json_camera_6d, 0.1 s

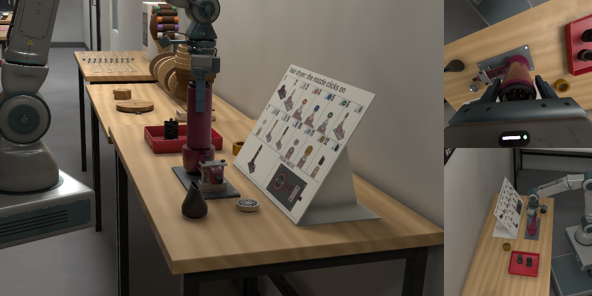R -53 -107 1430, -3 96 27, -5 -27 96, 74. Base. Camera 471, 3 -96 -27
{"arm": {"position": [-0.053, -0.107, 1.430], "rotation": [-0.998, -0.021, -0.053, -0.045, -0.272, 0.961], "gripper": 0.074}, "base": [0.000, 0.000, 0.000]}

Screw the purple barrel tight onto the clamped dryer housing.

{"arm": {"position": [-0.053, -0.108, 1.430], "rotation": [-0.998, -0.020, -0.052, -0.044, -0.272, 0.961], "gripper": 0.051}, "base": [0.000, 0.000, 0.000]}
